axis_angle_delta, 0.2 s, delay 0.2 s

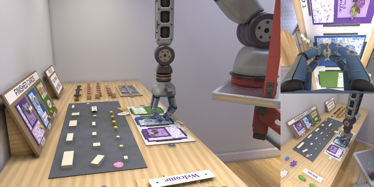R 543 170 18, -1 0 -100, 73 68 -1, 8, tips 18 -11 146, 18 13 146, -18 12 146, -18 -13 146. Base. Camera 142 1018 351, 50 -83 -24, -86 -52 0

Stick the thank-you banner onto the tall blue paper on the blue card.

position: -0.6 -0.5 0.4; rotation: -0.66 0.69 -0.30 0.2; gripper: 1.3; thumb: 0.0 -0.3 0.0; index: 0.0 0.2 0.0; middle: 0.0 0.2 0.0; ring: 0.0 -0.1 0.0
base: 0.0 0.0 0.0
